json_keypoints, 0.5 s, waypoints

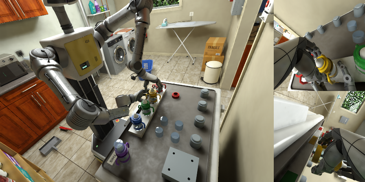R 524 108 50, 90 32 -30, -33 94 0, 79, tips 11 4 134, 25 99 135, 6 99 135, -11 99 132. L 533 113 121, 0 0 -100, -92 -39 0, 66, tips 12 -9 134, 24 -92 135, 6 -92 135, -12 -93 131. Base. Camera 853 -501 658, -48 64 -60, 86 49 -16
{"right": {"points": [416.2, 69.6, 85.9, 540.7, 61.4, 50.2, 507.7, 154.3, 50.1], "thumb": [11.0, 4.1, 133.6], "index": [24.7, 99.3, 135.2], "middle": [6.5, 98.6, 135.5], "ring": [-11.4, 99.1, 131.8]}, "left": {"points": [532.9, 112.8, 241.4, 493.5, 95.9, 121.2, 573.2, 129.4, 121.5], "thumb": [11.9, -9.4, 133.6], "index": [24.4, -92.3, 135.3], "middle": [6.3, -91.9, 135.3], "ring": [-11.8, -92.5, 131.2]}, "base": [0.0, 0.0, 0.000]}

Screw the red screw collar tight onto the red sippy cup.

{"right": {"points": [341.9, 42.6, 87.4, 466.3, 34.7, 51.7, 433.6, 127.0, 51.6], "thumb": [10.7, 3.5, 133.5], "index": [24.6, 98.5, 135.2], "middle": [6.5, 98.2, 135.5], "ring": [-11.4, 98.3, 130.9]}, "left": {"points": [537.1, 116.9, 292.7, 506.0, 86.9, 172.7, 569.3, 145.8, 172.8], "thumb": [12.2, -8.8, 133.5], "index": [24.4, -92.7, 135.3], "middle": [6.1, -91.9, 135.3], "ring": [-11.8, -92.8, 131.2]}}
